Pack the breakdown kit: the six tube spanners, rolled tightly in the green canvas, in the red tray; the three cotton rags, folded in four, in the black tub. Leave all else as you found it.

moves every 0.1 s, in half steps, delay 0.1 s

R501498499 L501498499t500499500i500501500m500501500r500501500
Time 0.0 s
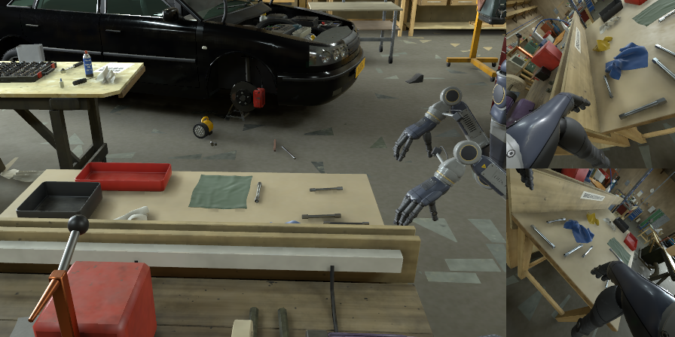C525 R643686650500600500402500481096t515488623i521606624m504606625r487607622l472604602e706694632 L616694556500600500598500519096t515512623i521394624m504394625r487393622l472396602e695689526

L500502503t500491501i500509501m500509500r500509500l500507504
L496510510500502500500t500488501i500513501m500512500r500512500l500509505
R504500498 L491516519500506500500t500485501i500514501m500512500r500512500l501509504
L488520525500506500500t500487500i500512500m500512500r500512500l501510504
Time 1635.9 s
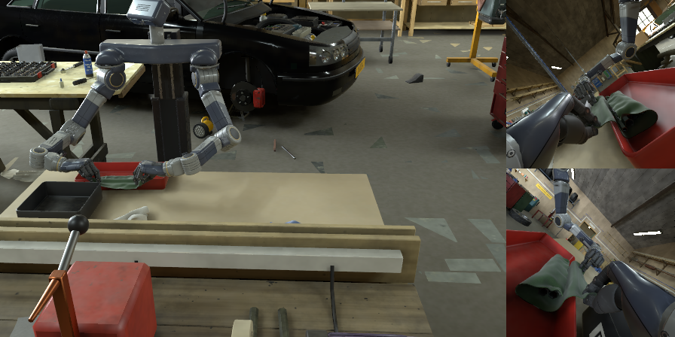C525 R347723685561578487579439497000t514539625i521549625m506549627r490543556l478542551e300702764 L388724682439579508578561490000t514461625i525454624m508450627r490457556l478458551e473702740

hold
hold
hold
R499496504499502501500 L503494503497498500500
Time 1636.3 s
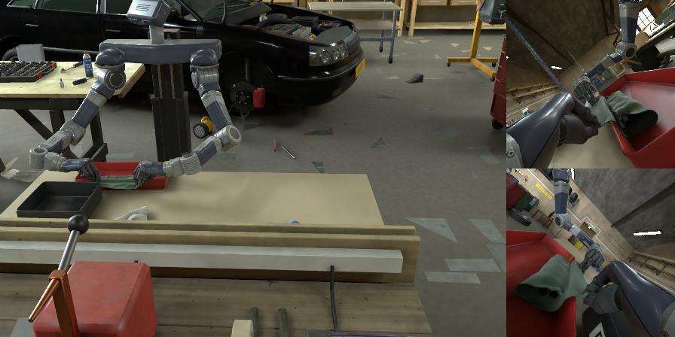C525 R347723685561578487579439497000t514539625i521549625m506549627r490543556l478542551e300702764 L388724682439579508578561490000t514461625i525454624m508450627r490457556l478458551e473702740

R499492507 L505488507496496499500
R500488508496504502500 L506484511494494500500
R499486510496504502500 L505480513494492500500e518506516
R498486511496504502500 L506480514493492499500
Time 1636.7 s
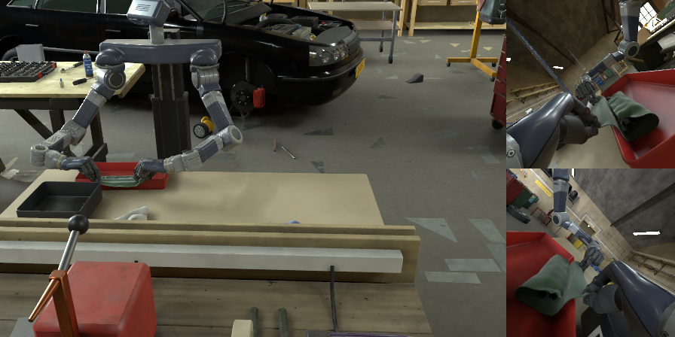C525 R346721686559579484579439496000t514539625i521549625m506549627r490543556l478542551e300704767 L388721683439579503579561491000t514460625i525454624m508450627r490457556l478458551e475704744

R496486513496504502500 L506482514493492499500
R498488514496506502500 L506484517493492499500
R498488514494506503500 L506484520493492499500
R498488517494504503500 L506486520491492498500
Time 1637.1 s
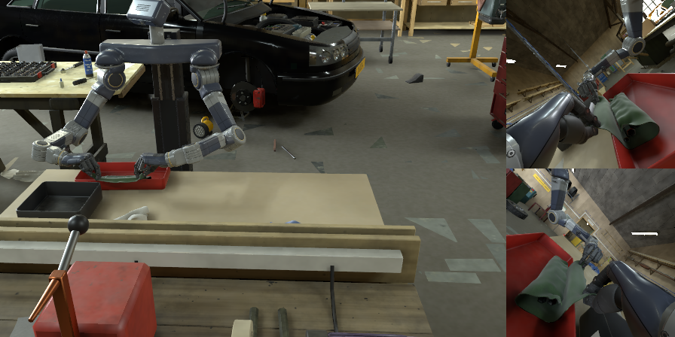C525 R346719688558579479580440495000t514539625i521549625m506549627r490543556l478542551e301706771 L389717686440579495580560493000t514460625i526454624m508450627r490457556l478458551e478706749

R496490519494504503500 L506488520491492498500
R496492519496504504500e497504521 L508488521494490497500
R494492519496504504500 L508490521494492497500
R494494519494504503500 L508492521491492498500
